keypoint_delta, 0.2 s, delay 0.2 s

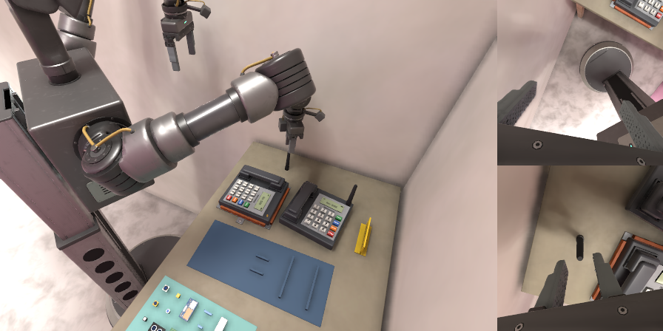R 138 633 724, 0 100 0, 12 0 -99, 34. L -207 360 832, 0 100 0, -25 0 -97, 110. Base. Camera 754, -1 71 70, 100 1 0

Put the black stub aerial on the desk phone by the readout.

R500526501500500499500500499 L500500500 B500500500
